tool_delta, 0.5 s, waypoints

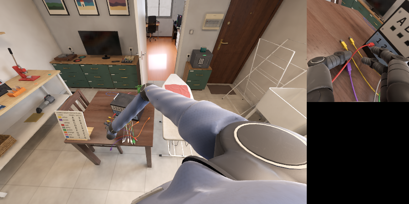R -432 929 685, -31 41 86, 74 -47 49, 39, tips 0 -28 168, 15 46 178, -15 20 167. Base. Camera 1731, 0 69 72, 100 0 0

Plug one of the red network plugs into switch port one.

R500500500500500500521t500489509i500500500m500520508 B500500500
